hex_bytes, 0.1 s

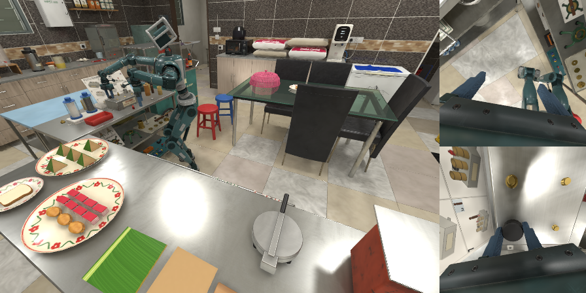R -1056 593 1718, 0 100 1, 97 0 -25, 41. L -600 501 1324, 0 100 0, -30 0 95, 110. Base. Camera 700, -1 57 82, 100 1 0

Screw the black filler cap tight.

7FF8008047FE7FB8818A6800800800800800800000800800800
